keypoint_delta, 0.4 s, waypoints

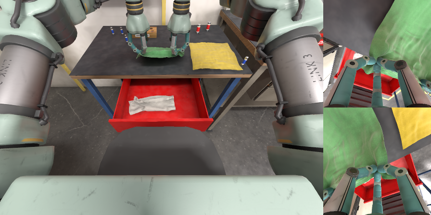R 69 293 524, 0 100 0, 50 0 -87, 3, tips 0 -9 144, 7 5 143, -8 6 143. L -97 292 524, 0 100 0, 50 0 87, 0, tips 0 7 144, 10 -6 144, -5 -3 143. Base. Head 0 55. Camera 1185, -1 83 56, 100 1 0

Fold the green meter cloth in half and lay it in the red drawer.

R504447461502501499497501507t500511494i489493492m511493492 L503448461503499505498500497t500489494i488507493m512507492 B500500500
